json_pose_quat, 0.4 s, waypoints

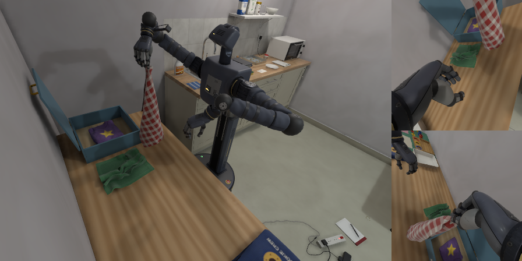R 503 -110 1343, 6 6 -100, 71 70 9, 0, tips 15 42 124, 21 50 126, 4 45 125, -12 47 122, -28 49 109. L 454 249 1122, -1 0 -100, -76 64 0, 27, tips 15 -26 124, 21 -68 125, 4 -68 125, -13 -69 122, -28 -71 109. Base. Camera 915 763 1690, -53 -58 -62, -78 62 9
{"right": {"position": [0.503, -0.110, 1.343], "rotation": [0.016, 0.386, 0.922, 0.040], "gripper": 0.000, "thumb": [0.015, 0.042, 0.124], "index": [0.021, 0.050, 0.126], "middle": [0.004, 0.045, 0.125], "ring": [-0.012, 0.047, 0.122], "little": [-0.028, 0.049, 0.109]}, "left": {"position": [0.454, 0.249, 1.122], "rotation": [0.003, 0.422, -0.907, 0.000], "gripper": 0.027, "thumb": [0.015, -0.026, 0.124], "index": [0.021, -0.068, 0.125], "middle": [0.004, -0.068, 0.125], "ring": [-0.013, -0.069, 0.122], "little": [-0.028, -0.071, 0.109]}, "base": [0.000, 0.000, 0.000]}

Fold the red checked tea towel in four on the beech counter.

{"right": {"position": [0.502, -0.110, 1.343], "rotation": [0.016, 0.386, 0.921, 0.041], "thumb": [0.022, 0.084, 0.098], "index": [0.018, 0.024, 0.112], "middle": [0.005, 0.034, 0.117]}, "left": {"gripper": 0.028, "thumb": [0.015, -0.025, 0.124], "little": [-0.028, -0.070, 0.109]}}
